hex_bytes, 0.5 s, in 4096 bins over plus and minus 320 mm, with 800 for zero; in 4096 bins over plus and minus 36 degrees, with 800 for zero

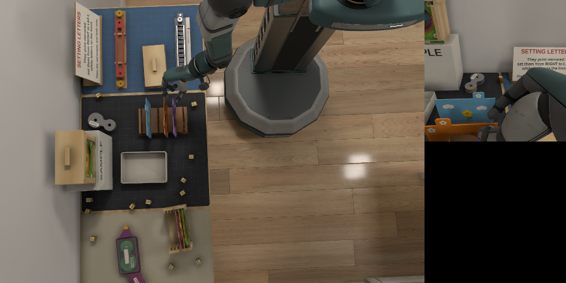R -126 1241 294, -21 79 -58, -93 1 35, 6, tips 15 32 124, 16 62 126, 6 43 74. Base. Camera 1398, 1 99 12, 100 -1 0

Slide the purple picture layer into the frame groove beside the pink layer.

7B17F289580781B807FFF80081B8018017D6801800800800800800800
